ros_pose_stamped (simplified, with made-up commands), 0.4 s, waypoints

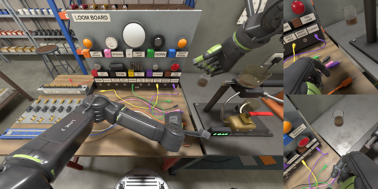R 436 -196 318, 24 68 -69, 44 -71 -55, 11, tips 18 28 106, 17 65 107, 6 44 74, -10 40 66, -21 39 60. L 355 -195 27, 14 -36 -92, -98 8 -18, 45, tips 14 -6 121, 15 -88 122, 6 -44 74, -10 -40 66, -21 -40 59. Base. Head 0 47. Camera 102 -3 530, 68 0 -73, 0 -100 0
right_pose: {position: {x: 0.4365, y: -0.1961, z: 0.3178}, orientation: {x: -0.904, y: -0.168, z: -0.196, w: 0.341}}
right_gripper: {position: 0.0113}
right_thumb: {thumb_x: 0.0178, thumb_y: 0.0282, thumb_z: 0.1064}
right_index: {index_x: 0.0175, index_y: 0.0650, index_z: 0.1075}
right_middle: {middle_x: 0.0061, middle_y: 0.0440, middle_z: 0.0742}
right_ring: {ring_x: -0.0096, ring_y: 0.0397, ring_z: 0.0661}
right_little: {little_x: -0.0213, little_y: 0.0390, little_z: 0.0597}
left_pose: {position: {x: 0.3554, y: -0.1945, z: 0.0268}, orientation: {x: 0.654, y: -0.730, z: 0.185, w: 0.072}}
left_gripper: {position: 0.0452}
left_thumb: {thumb_x: 0.0141, thumb_y: -0.0057, thumb_z: 0.1213}
left_index: {index_x: 0.0151, index_y: -0.0881, index_z: 0.1218}
left_middle: {middle_x: 0.0058, middle_y: -0.0438, middle_z: 0.0744}
left_ring: {ring_x: -0.0096, ring_y: -0.0399, ring_z: 0.0661}
left_little: {little_x: -0.0212, little_y: -0.0396, little_z: 0.0593}
base: {forward: 0.0000, left: 0.0000, turn_left: 0.000}
head: {pan: 0.000, tilt: 0.821}

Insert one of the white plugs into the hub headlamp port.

right_pose: {position: {x: 0.4364, y: -0.1960, z: 0.3181}, orientation: {x: -0.904, y: -0.168, z: -0.196, w: 0.341}}
right_gripper: {position: 0.0114}
right_thumb: {thumb_x: 0.0179, thumb_y: 0.0282, thumb_z: 0.1064}
right_index: {index_x: 0.0170, index_y: 0.0651, index_z: 0.1075}
right_middle: {middle_x: 0.0060, middle_y: 0.0440, middle_z: 0.0743}
right_ring: {ring_x: -0.0097, ring_y: 0.0397, ring_z: 0.0662}
right_little: {little_x: -0.0210, little_y: 0.0390, little_z: 0.0602}
left_pose: {position: {x: 0.3449, y: -0.1933, z: 0.0195}, orientation: {x: 0.654, y: -0.731, z: 0.184, w: 0.071}}
left_gripper: {position: 0.0455}
left_thumb: {thumb_x: 0.0140, thumb_y: -0.0064, thumb_z: 0.1208}
left_index: {index_x: 0.0148, index_y: -0.0873, index_z: 0.1212}
left_middle: {middle_x: 0.0058, middle_y: -0.0439, middle_z: 0.0744}
left_ring: {ring_x: -0.0096, ring_y: -0.0398, ring_z: 0.0661}
left_little: {little_x: -0.0210, little_y: -0.0396, little_z: 0.0594}
base: {forward: 0.0000, left: 0.0001, turn_left: 0.000}
head: {pan: 0.002, tilt: 0.821}
